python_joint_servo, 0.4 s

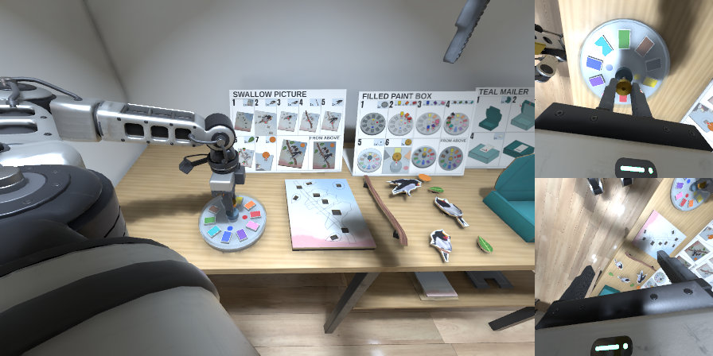R joints 147 -4 -121 60 -26 98 -129, 402 30 475, 0 0 -100, 0 100 0, 110. L joints 78 92 -95 122 -99 76 163, 305 394 97, 0 0 -100, 75 66 0, 25. Torso joints 430. Base. Head 44 41. Camera 101 59 512, 54 52 -66, 70 -72 0
right.servo_j([2.568, -0.063, -2.110, 1.053, -0.458, 1.705, -2.243])
right.gripper.move(0.110)
left.servo_j([1.367, 1.612, -1.663, 2.134, -1.723, 1.322, 2.838])
left.gripper.move(0.025)
torso.move(0.430)
base.move(0.000, 0.000, 0.000)
head.move(0.769, 0.716)

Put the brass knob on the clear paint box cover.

left.servo_j([1.346, 1.603, -1.679, 2.126, -1.743, 1.289, 2.858])
left.gripper.move(0.000)
head.move(0.767, 0.715)
